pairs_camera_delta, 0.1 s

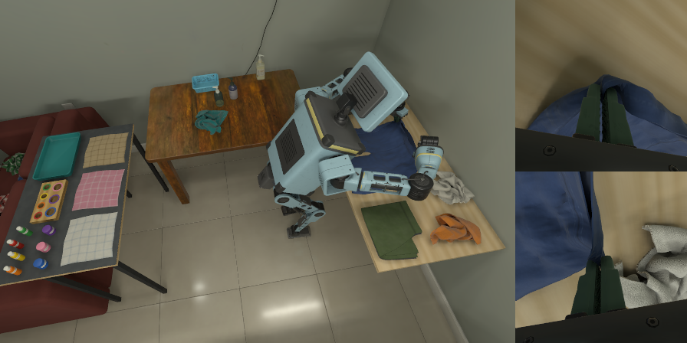R 935 -47 1533, 33 47 82, 93 -30 -21, 3. L 885 -330 1723, 33 48 81, 46 67 -58, 5. Base. Camera 2207, -4 -55 -83

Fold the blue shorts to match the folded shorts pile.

R: position x=+11 y=+5 z=+10 rotation rx=-0.4 ry=-0.6 rz=+0.5 grip=-3 | L: position x=+11 y=+4 z=+10 rotation rx=+0.3 ry=-0.7 rz=+0.4 grip=-5 | base forward=+0 left=+0 turn_left=+0.0
